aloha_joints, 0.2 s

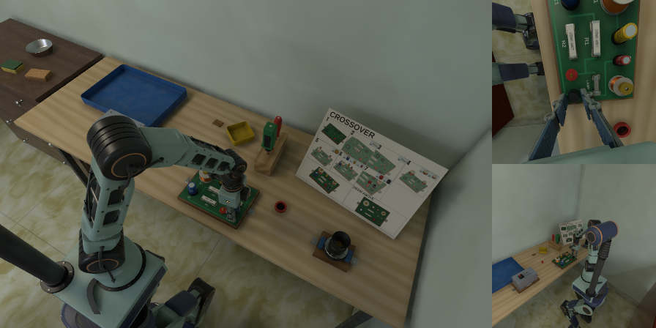R joints 45 19 17 123 -10 39 -119, 366 -197 53, 0 -1 -100, 99 13 -1, 33. Torso joints 281. Base. Camera -67 -461 1010, 54 27 -80, 46 -89 1
[0.785, 0.333, 0.294, 2.154, -0.166, 0.675, -2.080, 0.24, 0.281, 0.000, 0.000, 0.000]

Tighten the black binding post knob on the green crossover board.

[0.784, 0.333, 0.294, 2.152, -0.163, 0.677, -2.079, 0.24, 0.281, 0.000, 0.000, 0.000]
